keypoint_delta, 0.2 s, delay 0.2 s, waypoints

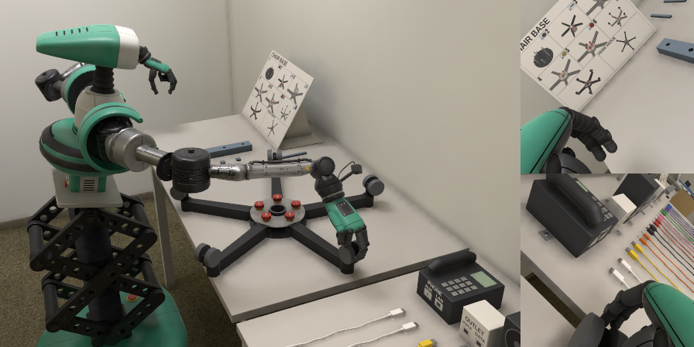R 208 875 1249, 1 100 0, 54 -1 -84, 42, tips 16 19 125, 23 73 125, 6 80 125, -10 43 56, -22 42 51. L -406 770 2210, 0 100 1, -99 0 -12, 38, tips 15 -20 124, 24 -74 126, 6 -73 126, -10 -40 66, -22 -39 60. Base. Camera 954, -1 46 89, 100 3 0

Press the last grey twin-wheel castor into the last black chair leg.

R500490500484500526516500474t499484499i501517500m500513500r500497505l501498507 L500500500504500500496500499t501501500i500500500r500500500l500500500 B500500500
